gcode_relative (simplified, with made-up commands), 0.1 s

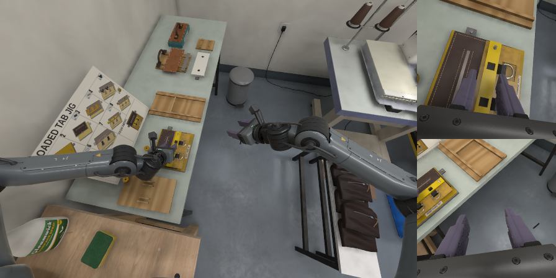R 528 -99 981, 49 51 -71, 72 -70 0, 58. L 475 186 883, 65 -10 -75, -8 -99 6, 33. Base. Camera 220 2 1550, 41 2 -91, 4 -100 0

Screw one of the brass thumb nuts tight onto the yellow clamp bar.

T2 G91 G1 X0.1 Y12.9 Z5.0 A-2.7 B4.7 C5.0 S32.9
